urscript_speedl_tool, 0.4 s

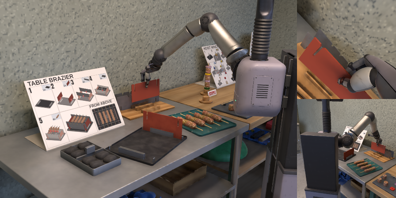R -6 500 1818, 0 100 0, -66 0 75, 0, tips 12 33 104, 19 42 105, 5 43 104, -9 36 47. Base. Camera 641, 1 30 95, 100 -2 0

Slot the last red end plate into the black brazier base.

speedl(in_tool([0.027, -0.013, 0.002, -0.01, -0.01, -0.09]), a=5)
rq_move(255)
set_thumb([0.000, 0.000, 0.000])
set_index([0.000, 0.000, 0.000])
set_middle([0.000, 0.000, 0.000])
set_ring([0.000, 0.000, 0.000])
set_base([0.000, 0.000, 0.000])
